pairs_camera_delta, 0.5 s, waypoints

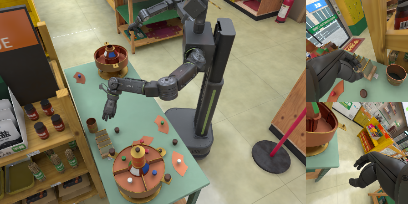R -163 -536 1845, -1 67 74, -96 -21 18, 34, tips 12 16 104, 20 62 105, 5 63 106, -8 34 56, -18 32 50. L -263 82 1279, -28 63 72, 8 -74 67, 13, tips 13 -27 105, 20 -52 106, 5 -52 106, -8 -34 55, -18 -33 50. Base. Camera 1170, 1 -68 -74

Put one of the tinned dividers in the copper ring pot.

R: position x=+0 y=+0 z=+0 thumb thumb_x=+0 thumb_y=+0 thumb_z=+0 index index_x=+0 index_y=+0 index_z=+0 middle middle_x=+0 middle_y=+0 middle_z=+0 little little_x=+0 little_y=+1 little_z=+0 | L: position x=+11 y=+130 z=-60 rotation rx=+0.1 ry=-22.1 rz=-20.7 grip=+1 thumb thumb_x=+0 thumb_y=+0 thumb_z=+0 index index_x=+0 index_y=+0 index_z=+0 middle middle_x=+0 middle_y=+0 middle_z=+0 ring ring_x=+0 ring_y=+0 ring_z=+1 little little_x=+0 little_y=+0 little_z=+1
